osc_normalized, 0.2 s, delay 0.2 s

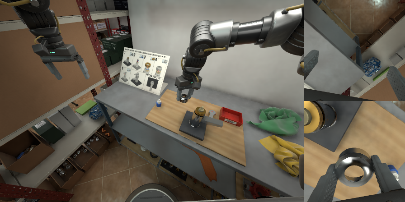R 531 -189 176, -1 0 -100, -22 98 0, 53. L 542 328 308, 0 0 -100, 0 100 0, 110. Base. Camera 133 -2 541, 72 -3 -70, -4 -100 0

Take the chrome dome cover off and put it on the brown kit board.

[0.042, 0.042, -0.260, 0.010, -0.004, -0.017, 0.22, 0.000, 0.000, 0.000, 0.000, 0.000, 0.000, -1.00, 0.000, 0.000, 0.000]
